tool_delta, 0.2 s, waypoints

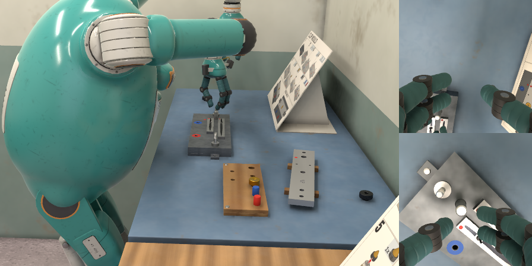R 58 453 1529, 7 100 -2, 70 -7 -71, 24, tips 0 -21 145, 12 19 146, -12 20 147. L 113 331 1698, 1 100 0, 100 -1 7, 30, tips 0 24 145, 12 -22 147, -12 -22 147. Base. Camera 533, 1 34 94, 100 -2 0

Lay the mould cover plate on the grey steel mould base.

R486551487501499492540t500478500i500523500m500522500 L500500500500500500501t500500501i500499500m500499500 B500500500
